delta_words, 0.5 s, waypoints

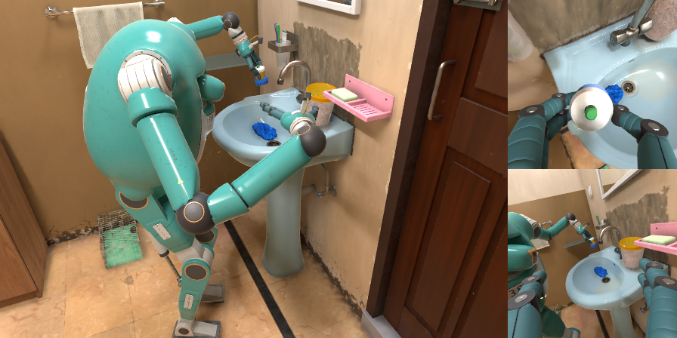R 86 411 981, -12 7 99, 97 21 10, 126, tips 0 -75 146, 12 74 147, -12 74 147. L 4 483 1550, 46 89 -6, -15 1 -99, 30, tips 0 24 144, 12 -24 146, -12 -23 146. Base. Camera 1434, -2 53 85, 100 4 0

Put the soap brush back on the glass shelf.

R right 0 L left 24 up 11 away 48 tipnear 1 ccw 11 tipleft 2 close 15t500473488i500524490m500519494 B500500500
